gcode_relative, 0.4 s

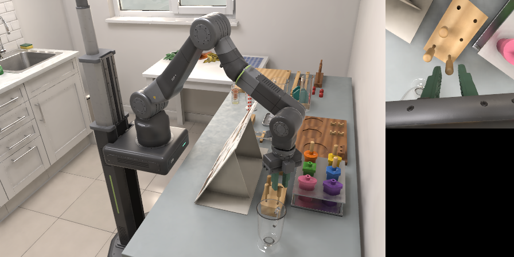R 621 -203 973, 0 0 -100, 76 64 0, 27. Base. Camera 705 -1079 1685, -34 80 -50, 93 36 -6

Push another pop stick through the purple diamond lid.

G91 G1 X0.0 Y-0.1 Z-18.0
